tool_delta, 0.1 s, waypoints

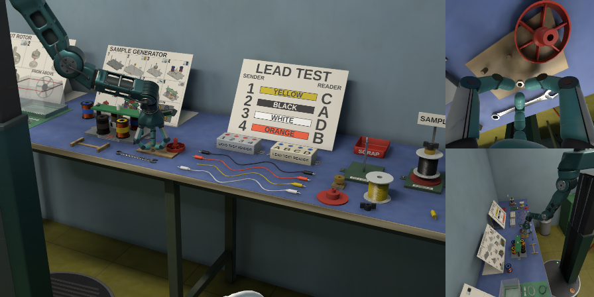R -250 773 1830, 0 100 1, 6 1 -100, 20, tips 0 -18 136, 16 9 136, -16 9 136. Base. Camera 791, 0 39 92, 100 0 0

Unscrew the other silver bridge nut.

R495495481500500500501t500499500i500500499m501499500 B500500500
